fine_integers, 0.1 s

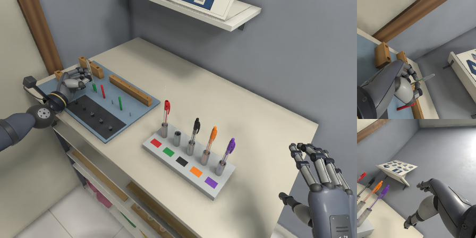R 541 -253 181, 67 61 -42, 31 28 91, 96, tips 15 -12 123, 21 106 124, 4 106 125, -13 107 122, -28 104 102. L 547 418 98, 95 -30 11, -31 -95 10, 0, tips 19 -35 107, 19 -54 108, 6 -44 64, -10 -43 57, -22 -41 52. Base. Camera 214 -182 553, 58 38 -72, 61 -79 8
54134,-25289,18062,9498,21334,13577,9600,1497,-1207,12305,2110,10569,12422,395,10636,12531,-1254,10674,12161,-2816,10439,10221,54691,41843,9754,19033,-1947,20996,0,1882,-3468,10673,1932,-5411,10816,648,-4407,6421,-1047,-4259,5701,-2173,-4087,5227,0,0,0

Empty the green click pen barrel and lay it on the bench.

54147,-25302,18053,9501,21334,13579,9600,1492,-1200,12307,2112,10562,12425,393,10631,12533,-1256,10666,12164,-2816,10434,10224,54756,41445,9719,19059,-1944,20997,43,1889,-3886,10466,1940,-5169,10618,645,-4408,6412,-1067,-4289,5680,-2133,-4084,5223,14,3,-1
